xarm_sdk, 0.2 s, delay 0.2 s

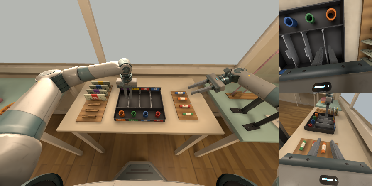R 600 -366 121, 1 87 -50, 100 -1 0, 44. L 593 79 52, 0 0 -100, 2 100 0, 22. Base. Head 0 47. Camera 136 -2 584, 68 0 -73, 0 -100 0
right.set_servo_cartesian([600.2, -365.6, 120.8, 179.9, -60.2, 89.4])
right.set_gripper_position(293)
left.set_servo_cartesian([592.6, 79.2, 52.2, -179.9, -0.1, 178.9])
left.set_gripper_position(148)
base.move(0.0, 0.0, 0.0)
head.move(0.1, 46.6)

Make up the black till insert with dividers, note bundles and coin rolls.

right.set_servo_cartesian([600.2, -365.7, 120.6, 179.9, -60.2, 89.4])
left.set_servo_cartesian([601.1, 102.8, 103.8, -180.0, -0.2, 169.8])
left.set_gripper_position(170)
base.move(-0.2, -0.2, 0.0)
